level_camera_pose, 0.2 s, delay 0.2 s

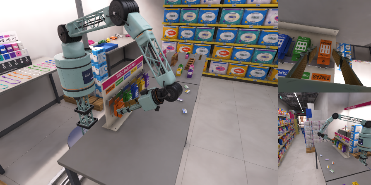R -101 569 806, -78 52 35, -41 0 -91, 74. Base. Camera 1574, -1 50 87, 100 1 0
R475642452422552535459500409074 B500500500

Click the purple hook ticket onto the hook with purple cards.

R477641451423554534459499409074
